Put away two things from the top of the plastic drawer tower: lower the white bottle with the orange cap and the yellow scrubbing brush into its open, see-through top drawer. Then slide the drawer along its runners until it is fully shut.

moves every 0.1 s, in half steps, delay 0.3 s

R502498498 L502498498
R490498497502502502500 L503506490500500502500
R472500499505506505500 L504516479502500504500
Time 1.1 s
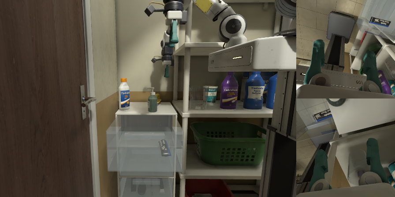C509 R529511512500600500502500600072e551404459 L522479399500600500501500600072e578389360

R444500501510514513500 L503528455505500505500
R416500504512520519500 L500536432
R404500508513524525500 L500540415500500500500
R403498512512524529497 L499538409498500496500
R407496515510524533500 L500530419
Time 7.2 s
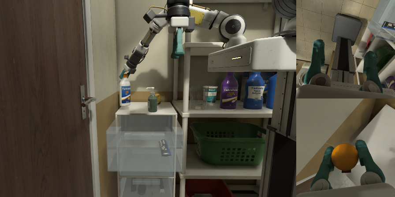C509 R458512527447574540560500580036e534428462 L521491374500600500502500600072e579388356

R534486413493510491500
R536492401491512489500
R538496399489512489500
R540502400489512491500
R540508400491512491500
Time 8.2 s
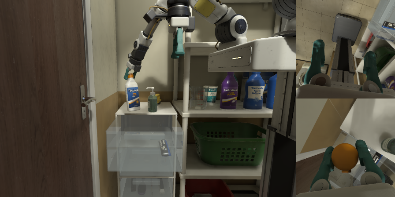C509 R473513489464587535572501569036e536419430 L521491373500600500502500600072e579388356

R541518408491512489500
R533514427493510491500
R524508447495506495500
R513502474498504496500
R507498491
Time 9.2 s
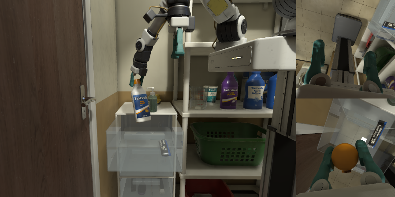C509 R484520461477592531580500559036e544423406 L521491373500600500502500600072e579388356

R504500500e498510498 L504504500
R504510500e502518496 L504514500e498516500
R504522498e502526498 L504524500e498528500
R504532498e500536502 L502534500e498538500
R504540500e498542502 L502544500e494544503
R504548500e496548502 L502554500e491548505
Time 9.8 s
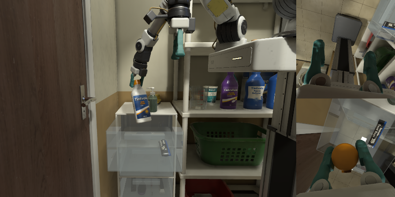C509 R484521461478593531580500559036e544424406 L522493373500600500502500600072e579389356

R502548500e496548502 L502554500e492546503
R502542500e498546502 L504548500e496546500
R504536500e500542502 L504540500e500544500
R504538498e500542500 L504542500e498544500
R504536498e500542500 L504540500e498544500
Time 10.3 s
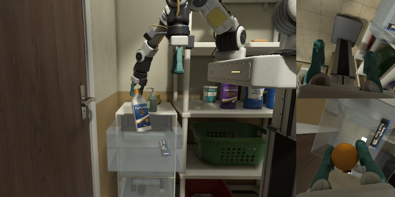C509 R484533461478593531580500559036e543436406 L521505373500600500502500600072e577400356

R502538500e500542500 L502542500e498544500
R504540500e500542502 L502542500e498544500
R504538500e500542500 L502542500e498546500
R504536498e502542500 L502542500e498544500
R502538498e500544500 L504544500e498546502
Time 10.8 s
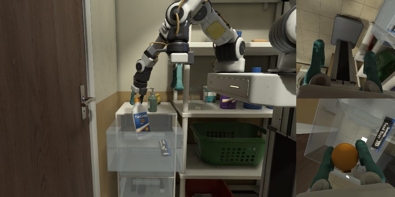C509 R484544461478593531580500559036e543447406 L522516373500600500502500600072e578411356

R502540500e500544502 L504544498e498546500
R502538500e500544502 L502542500e500546500
R504540500e502544500 L502542500e500546500
R504540498e502544500 L502542500e500546500
R504540500e500544500 L504544500e498546500
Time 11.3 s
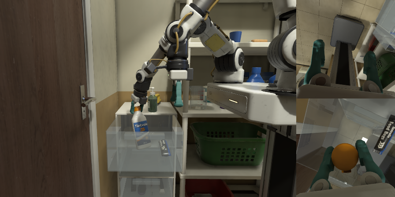C509 R484555461478593531580500559036e543458406 L522528373500600500502500600072e578423356

R502538500e500542500 L502544500e498544500
R502536500e500542500 L502540500e498544500
R502530498e504538500 L502534500e504542500
R504520498e506530499 L504524500e508538497
R504508500e502520500 L504512500e504522498
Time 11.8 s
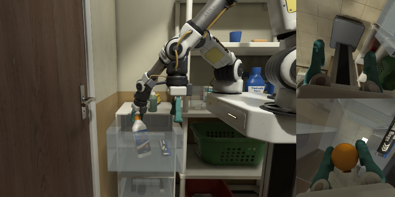C509 R484567461478593531580500559036e543470406 L522539373500600500502500600072e578434356

Le500508500
R502496500498500500500 L502500500
hold
hold
hold
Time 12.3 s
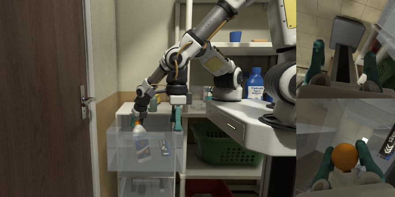C509 R484572461478593531580500559036e544476405 L522544373500600500502500600072e579441355

R500502502498500498500
R495508509
R487514522496500497500
R476516533494500497500
R471518544493500495500
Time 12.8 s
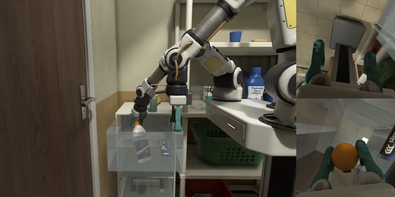C509 R484573461478593530580500559036e544476406 L522544373500600500502500600072e579441356

R466526549496500497500
R464534553496500498500
R466542551496500498500
R471552544496500498500
R474562537498498496500
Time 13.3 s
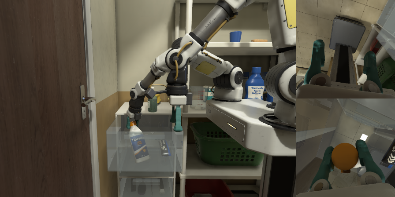C509 R477579471483595524581500559036e535482415 L522545373500600500502500600072e579441356

R482570530500498496500
R485574524
R492574515502498502500
R495572507
R500566502e497562508 Le498500500
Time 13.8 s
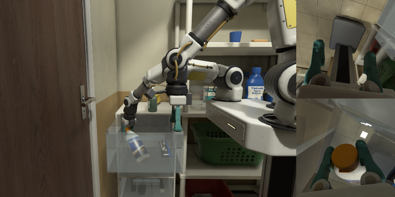C509 R469594481486597519581500559036e527496429 L522545373500600500502500600072e579441356

R502558500e502552502
R504550498
R503544496
R503532494
R503526496504500503516
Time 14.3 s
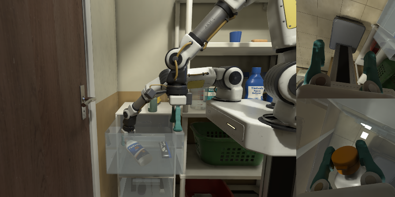C509 R468611483486597519581500559036e525511435 L522545373500600500502500600072e579442356

R504514498
R502504498
hold
hold
hold
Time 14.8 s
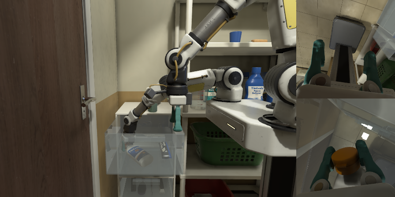C509 R468618483485597519581500559036e525518436 L522545373500600500502500600072e579442355

hold
hold
hold
hold
R500498500
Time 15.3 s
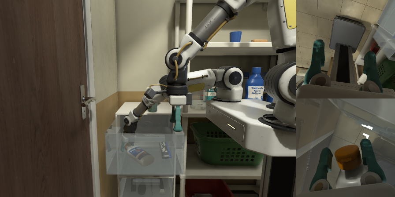C509 R468618482485597520581500559052e525518436 L522545373500600500502500600072e579442355

hold
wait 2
R504486498
R505470495
R509446491502502500500
R511428493502504500500
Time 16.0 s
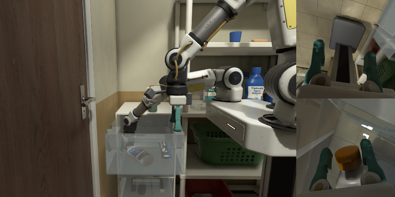C509 R468618482485597520581500559052e525518436 L522545373500600500502500600072e579442356

R510408499506510501500
R509394507508518501500
R509386511510522501500e513446456
R510382515510524501500e517452456
R509382521512524503500e517458462
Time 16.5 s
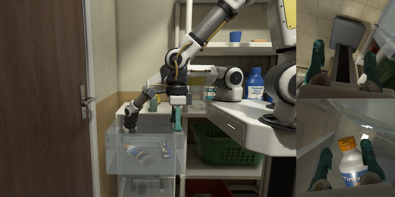C509 R470601481485596524583499556052e525505430 L522545373500600500502500600072e579442356

R507384527512526503500e517464472
R507390541512526503500e513468488
R507400556512524503500e507468509
R507414578513524505500e499474528
R509428594513524506500e495478545
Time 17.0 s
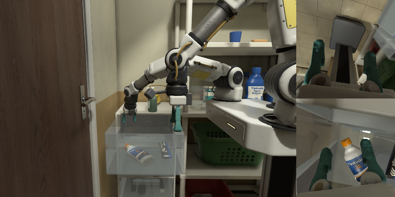C509 R472573486489593535593497537052e530492420 L522545373500600500502500600072e579441356

R511444605513522506500e491490556
R513454609513522506503
R518460611513522506500
R523462608513520506500
R531464607513520506500
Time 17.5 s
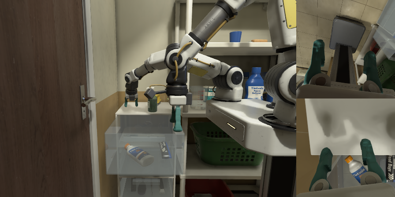C509 R473554508493588547598499517052e530486428 L522545373500600500502500600072e579441356

R543464604511522507500
R558468596509524507500
R573470586509524505500
R584472574506522501500e504496532
R595474565502524500500
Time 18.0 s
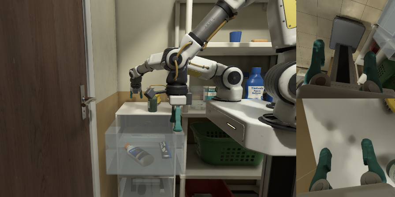C509 R481545536498583556600503498055e528488443 L522545373500600500502500600072e579441356

R602478556498524498500e513480537
R600484546493522495500e517476540
R581490532493518495500e517480536
R559492521493514495500e516484530
R531494508496508497500e510490519
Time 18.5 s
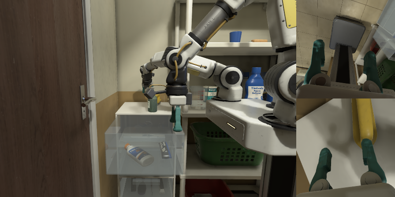C509 R503540554510582556597504477055e530485452 L522545373500600500502500600072e579441356

hold
hold
hold
R502498498
R502500498
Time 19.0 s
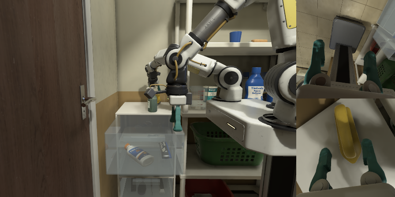C509 R513539558517584552595500470055e533481459 L522545373500600500502500600072e579442356

R504508503
R507516509
R510530517
R511540523
R511542525
R509536521
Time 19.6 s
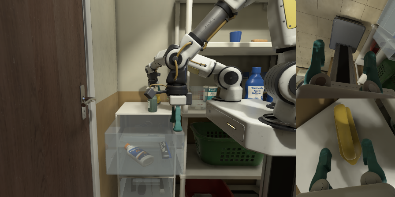C509 R514541559517584551595500469055e533482460 L522545373500600500502500600072e579442356

R508524513
R505514507
R502504502
hold
R504498498500502500500
